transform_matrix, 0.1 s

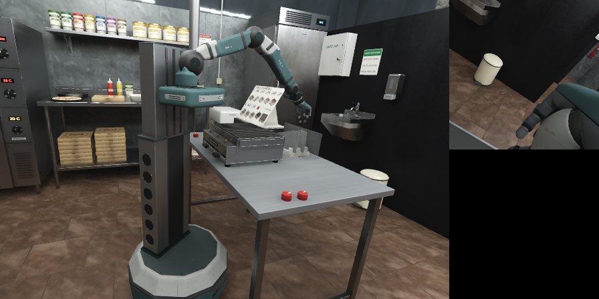R 452 605 977, -4 17 -98, 70 71 10, 5, tips 15 32 124, 15 61 125, 6 43 75. Base. Camera 770 -910 1205, -47 83 -29, 86 50 6
matrix: -0.716 0.697 -0.036 0.452 0.683 0.710 0.171 0.605 0.145 0.098 -0.985 0.977; gripper: 0.005; thumb: 0.015 0.032 0.124; index: 0.015 0.061 0.125; middle: 0.006 0.043 0.075
base: 0.000 0.000 0.000

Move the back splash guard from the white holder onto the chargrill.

matrix: -0.715 0.698 -0.047 0.452 0.685 0.712 0.157 0.606 0.143 0.080 -0.986 0.964; index: 0.015 0.062 0.125; middle: 0.006 0.044 0.074
